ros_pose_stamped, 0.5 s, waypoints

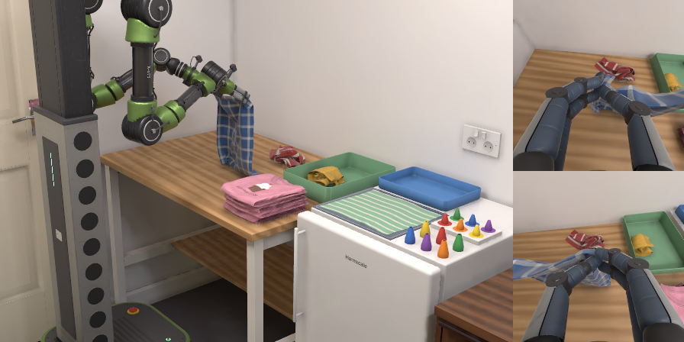R 543 -103 320, 83 0 -56, 0 -100 0, 0, tips 0 -5 144, 12 3 145, -12 5 146. L 544 106 321, 83 0 -56, 0 -100 0, 0, tips 0 4 144, 12 -5 145, -12 -5 146. Base. Camera -1058 -2208 956, 58 74 -33, 78 -62 0
right_pose: {position: {x: 0.5427, y: -0.1034, z: 0.3203}, orientation: {x: -0.884, y: 0.001, z: -0.468, w: 0.001}}
right_gripper: {position: 0.0000}
right_thumb: {thumb_x: 0.0000, thumb_y: -0.0048, thumb_z: 0.1441}
right_index: {index_x: 0.0115, index_y: 0.0033, index_z: 0.1452}
right_middle: {middle_x: -0.0115, middle_y: 0.0053, middle_z: 0.1458}
left_pose: {position: {x: 0.5440, y: 0.1058, z: 0.3212}, orientation: {x: -0.884, y: 0.003, z: -0.467, w: 0.001}}
left_gripper: {position: 0.0000}
left_thumb: {thumb_x: 0.0000, thumb_y: 0.0044, thumb_z: 0.1442}
left_index: {index_x: 0.0115, index_y: -0.0050, index_z: 0.1447}
left_middle: {middle_x: -0.0115, middle_y: -0.0046, middle_z: 0.1459}
base: {forward: 0.0000, left: 0.0000, turn_left: 0.000}

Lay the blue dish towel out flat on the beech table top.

right_pose: {position: {x: 0.4019, y: -0.1034, z: 0.1724}, orientation: {x: -0.940, y: 0.002, z: -0.342, w: 0.003}}
right_gripper: {position: 0.0004}
right_thumb: {thumb_x: 0.0000, thumb_y: 0.0247, thumb_z: 0.1235}
right_index: {index_x: 0.0115, index_y: -0.0194, index_z: 0.1326}
right_middle: {middle_x: -0.0115, middle_y: -0.0187, middle_z: 0.1315}
left_pose: {position: {x: 0.4026, y: 0.1077, z: 0.1725}, orientation: {x: -0.940, y: 0.004, z: -0.341, w: 0.003}}
left_thumb: {thumb_x: 0.0000, thumb_y: -0.0259, thumb_z: 0.1231}
left_index: {index_x: 0.0115, index_y: 0.0166, index_z: 0.1330}
left_middle: {middle_x: -0.0115, middle_y: 0.0194, middle_z: 0.1326}
